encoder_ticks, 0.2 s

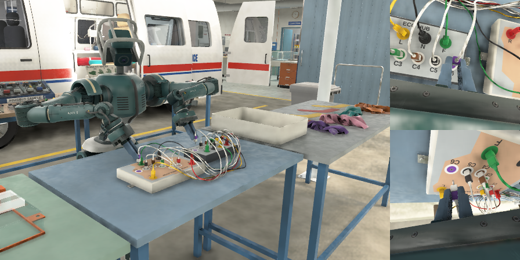R joints 76 74 -72 115 82 -60 12, 501 -282 103, 52 30 -80, -50 87 1, 12. L joints 98 31 -96 120 57 -85 91, 476 73 103, 60 0 -80, -2 -100 -2, 12. Torso joints 344. Base. Camera 1469 -1053 523, -64 73 -25, 75 66 2
2911,2890,1230,3354,2976,1369,2184,12,3163,2400,951,3416,2702,1081,3082,12,344,0,0,2048

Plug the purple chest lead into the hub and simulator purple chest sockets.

2900,2890,1226,3354,2967,1382,2185,6,3151,2400,943,3418,2687,1085,3088,6,344,0,0,2048
